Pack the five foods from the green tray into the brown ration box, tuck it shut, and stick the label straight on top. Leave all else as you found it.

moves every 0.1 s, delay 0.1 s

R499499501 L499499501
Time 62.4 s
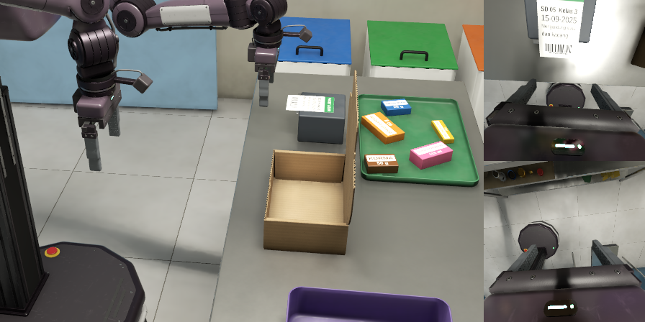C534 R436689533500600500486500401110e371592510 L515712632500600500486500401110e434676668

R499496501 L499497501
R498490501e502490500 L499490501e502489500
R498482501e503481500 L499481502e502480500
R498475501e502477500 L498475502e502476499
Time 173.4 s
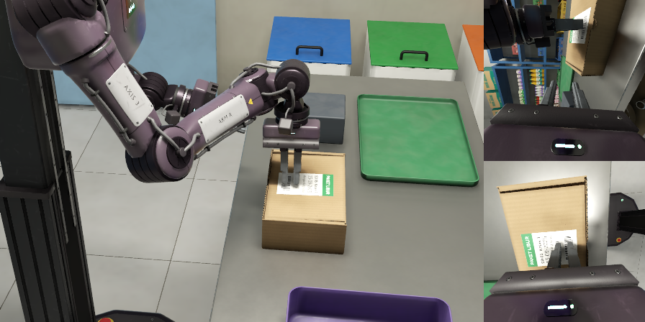C534 R524718549502598482401504511012e465669500 L504702583595528489472596503030e420661658

R499508500
R500507500
hold
hold
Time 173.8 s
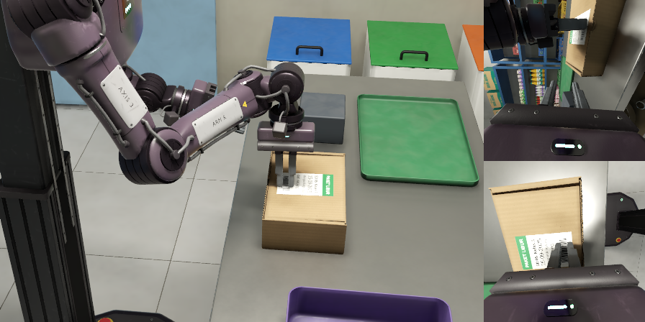C534 R523719548502598483401503511012e463670500 L503702582596528489473596503030e420661657

hold
hold
hold
L501500501
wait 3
R500490500499500497500
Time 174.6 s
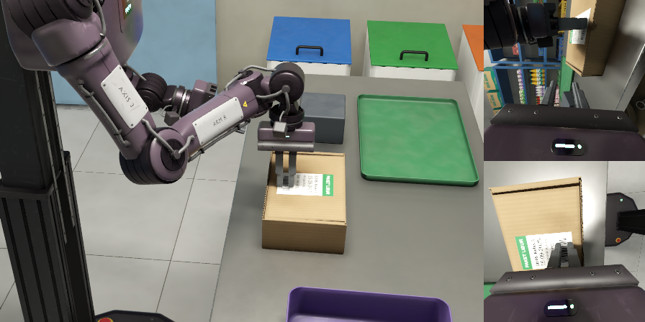C534 R523719548501598483401503511012e463670500 L504702583596527489473596503030e420661657

R500475497499500493507
R498466489499500488500e505492465
R493466479498500485515e502490455
R491468473498500483500
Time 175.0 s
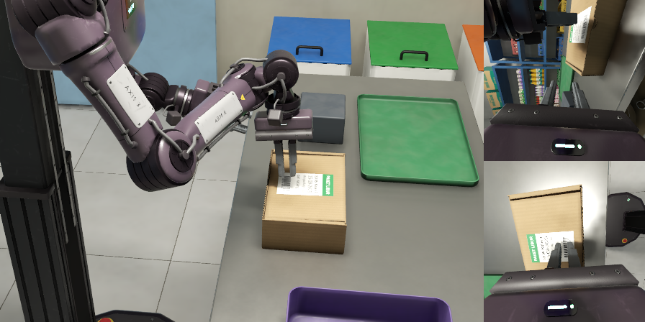C534 R523711547512597481402514511012e466667491 L504703583595528489472596503030e420661658

R492470471498500482509
R493472471498500482500
R493473472498500482505
R493477476498500485500 L500500500
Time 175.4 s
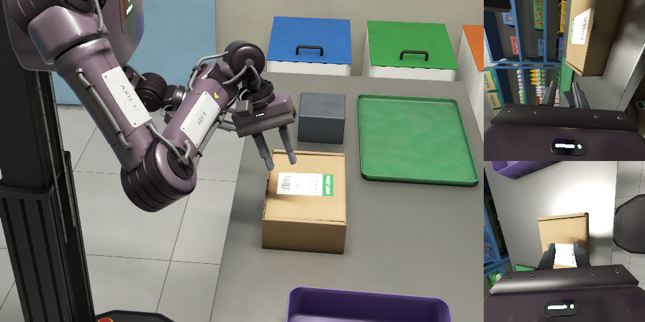C534 R520697534538590479409540510035e469657469 L504702583596528489473596503030e420661658

R494483482498500490500
R496491491499500495500
R498497498
hold
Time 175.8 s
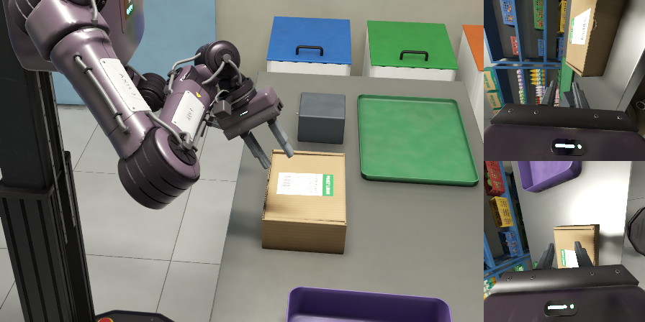C534 R517690526552582477417555509040e470645456 L504702583596528489473596503030e420661657

hold
L499500500
hold
hold
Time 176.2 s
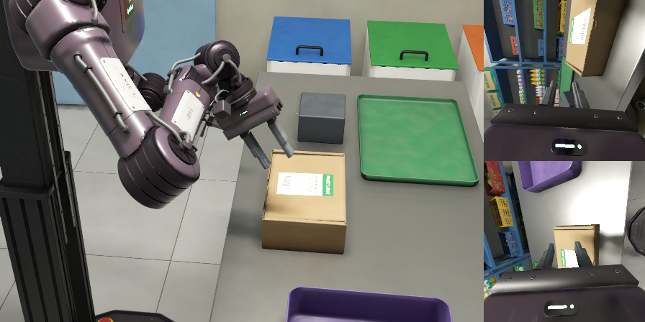C534 R518690526552582477417555509040e470645457 L504703583596528489473596503030e420661657

hold
hold
hold
hold
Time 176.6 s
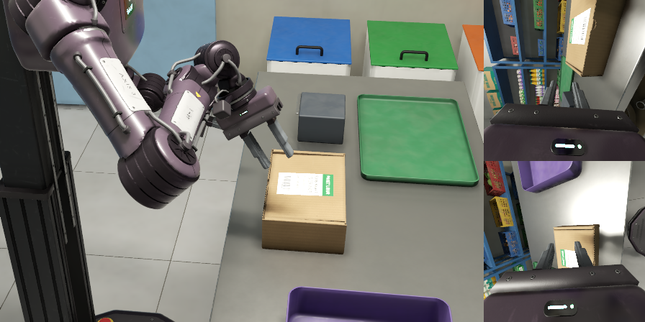C534 R518690526552582477417555509040e470645457 L504703583596528489473596503030e420661657

hold
hold
hold
hold
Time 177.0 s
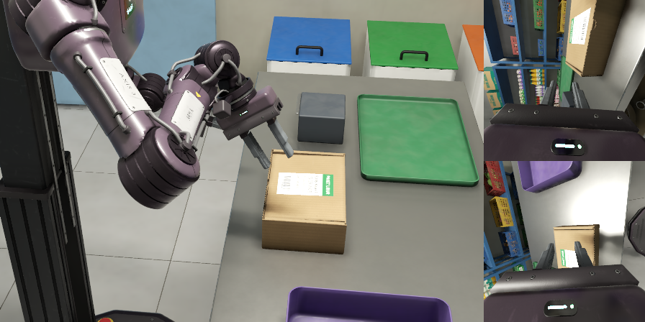C534 R518690526552582477417555509040e470645457 L504703583596528489473596503030e420661657

done
